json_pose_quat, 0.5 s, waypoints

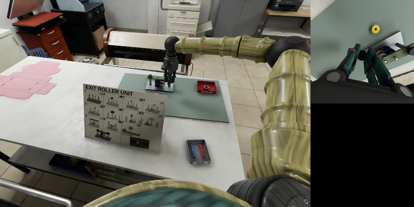R 794 -434 141, 0 0 -100, 98 20 0, 22. Base. Head -24 46. Camera 124 -35 721, 64 -28 -72, -41 -91 0
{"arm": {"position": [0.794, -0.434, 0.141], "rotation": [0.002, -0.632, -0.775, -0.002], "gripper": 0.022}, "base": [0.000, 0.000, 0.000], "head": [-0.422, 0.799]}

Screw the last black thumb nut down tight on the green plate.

{"arm": {"position": [0.846, -0.468, 0.146], "rotation": [0.001, -0.427, -0.904, 0.001], "gripper": 0.001}, "head": [-0.420, 0.798]}
